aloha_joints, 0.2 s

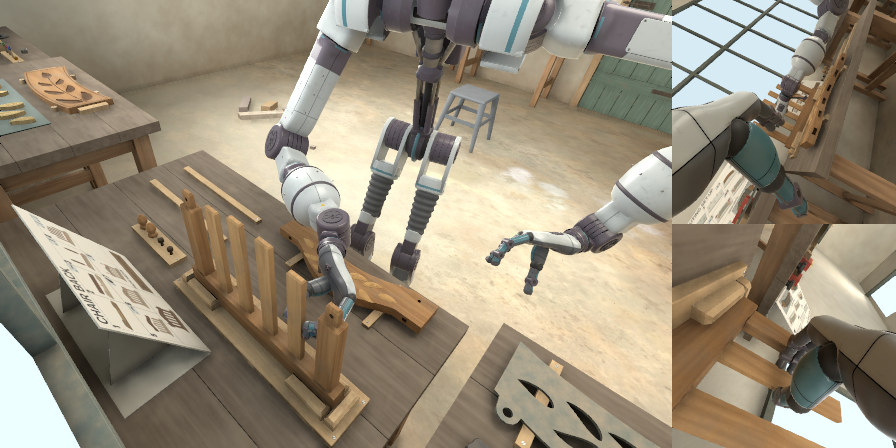R joints 38 20 -52 99 -56 -27 -8, 745 62 883, 98 -20 2, 20 98 2, 30, tips 21 31 153, 34 81 154, 9 81 154. L joints 48 94 -109 115 53 58 -41, 298 411 806, 73 -24 -64, -26 78 -58, 119, tips 21 14 152, 33 -129 154, 9 -130 154. Torso joints 509. Base. Camera 1083 277 1465, -69 -33 -65, -49 87 7
[0.843, 1.636, -1.895, 2.001, 0.920, 1.020, -0.712, 1.00, 0.021, 0.014, 0.152, 0.033, -0.129, 0.154, 0.009, -0.130, 0.154, 0.667, 0.343, -0.909, 1.724, -0.977, -0.468, -0.138, 0.25, 0.021, 0.031, 0.153, 0.034, 0.081, 0.154, 0.009, 0.081, 0.154, 0.509, 0.000, 0.000, 0.000]

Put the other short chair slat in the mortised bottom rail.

[0.848, 1.638, -1.885, 2.004, 0.900, 1.000, -0.690, 1.00, 0.021, 0.013, 0.152, 0.032, -0.130, 0.154, 0.008, -0.130, 0.154, 0.668, 0.344, -0.910, 1.722, -0.973, -0.467, -0.138, 0.13, 0.023, 0.043, 0.150, 0.032, 0.075, 0.152, 0.009, 0.075, 0.152, 0.509, 0.000, 0.000, 0.000]
